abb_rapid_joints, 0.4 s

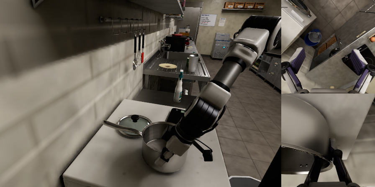R joints 104 -11 58 149 36 -97, 746 -206 64, 28 -29 -91, 75 66 2, 5. L joints 156 0 82 0 -74 0, 566 248 460, 0 0 -100, 0 100 0, 96. Torso joints 746. Camera 1008 78 482, -47 -77 -42, -86 50 4
T_ROB_R: MoveAbsJ [103.6,-10.6,57.7,149.3,35.6,-97.1], vmax, fine, tool0;
T_ROB_R: g_MoveTo 5.4;
T_ROB_L: MoveAbsJ [156.2,0.0,82.3,0.0,-73.7,0.0], vmax, fine, tool0;
T_ROB_L: g_MoveTo 96.0;
Set_torso [745.8];

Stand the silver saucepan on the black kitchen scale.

T_ROB_R: MoveAbsJ [108.4,-11.2,60.0,151.7,38.3,-99.7], vmax, fine, tool0;
T_ROB_R: g_MoveTo 1.4;
T_ROB_L: MoveAbsJ [156.3,0.0,82.4,0.0,-73.7,0.0], vmax, fine, tool0;
